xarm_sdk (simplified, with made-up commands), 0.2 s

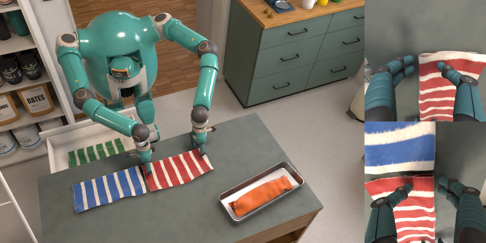R 593 -40 881, 2 1 -100, -100 2 -2, 51, tips 0 -35 145, 12 33 146, -12 34 146. L 586 211 883, 3 0 -100, 100 -2 3, 46, tips 0 32 145, 12 -31 147, -12 -30 146. Base. Camera 1396 -152 2101, -62 22 -76, 34 94 -1
right.set_servo_cartesian([592.5, -40.2, 880.9, -179.0, 0.5, -91.2])
right.set_gripper_position(344)
right.move_thumb(0.0, -34.6, 145.1)
right.move_index(11.5, 33.4, 146.2)
right.move_middle(-11.5, 33.6, 146.3)
left.set_servo_cartesian([585.8, 210.7, 882.5, 178.4, 0.0, 89.1])
left.set_gripper_position(308)
left.move_thumb(0.0, 32.1, 145.4)
left.move_index(11.5, -30.8, 146.6)
left.move_middle(-11.5, -30.4, 146.1)
base.move(0.0, 0.0, 0.0)

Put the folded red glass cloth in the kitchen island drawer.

right.set_servo_cartesian([592.5, -40.2, 879.4, -179.0, 0.5, -91.2])
right.set_gripper_position(345)
right.move_thumb(0.0, -35.0, 145.2)
right.move_index(11.5, 33.8, 146.3)
right.move_middle(-11.5, 34.0, 146.3)
left.set_servo_cartesian([585.9, 210.8, 879.9, 178.4, 0.0, 89.1])
left.move_thumb(0.0, 32.2, 145.3)
left.move_index(11.5, -31.0, 146.5)
left.move_middle(-11.5, -30.5, 146.1)
base.move(0.0, -0.2, 0.0)
